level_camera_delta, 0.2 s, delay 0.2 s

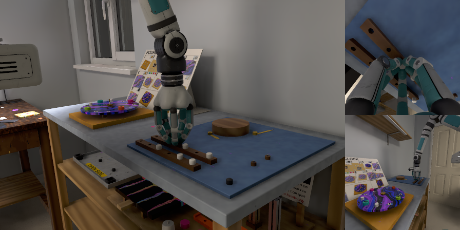R -5 259 766, 0 100 0, 59 0 -81, 11, tips 0 -14 147, 13 -4 148, 8 11 148, -8 11 148, -13 -4 147. Base. Camera 295, -1 24 97, 100 4 0

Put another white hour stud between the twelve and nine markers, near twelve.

R496485508500500500489t500510494i486505491m492489492r509487491l512504492 B500500500
